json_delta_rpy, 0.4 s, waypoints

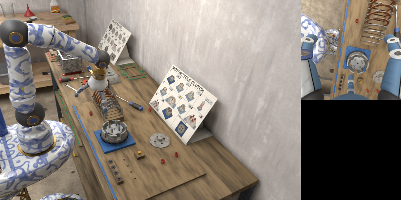R 365 36 238, -1 32 -95, 90 -41 -15, 142, tips 0 -91 141, 78 45 141, -78 45 141. Base. Camera -36 -923 919, 51 66 -56, 82 -57 7

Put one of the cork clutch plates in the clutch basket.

{"arm": {"position": {"x": 61.0, "y": 75.2, "z": -25.8}, "rotation": {"roll": 8.0, "pitch": 16.8, "yaw": -30.8}, "thumb": {"thumb_x": 0.0, "thumb_y": -2.8, "thumb_z": -1.9}, "index": {"index_x": 2.9, "index_y": 1.9, "index_z": -2.0}, "middle": {"middle_x": -2.9, "middle_y": 1.9, "middle_z": -2.0}}, "base": {"forward": -0.1, "left": 0.0, "turn_left": 0.0}}
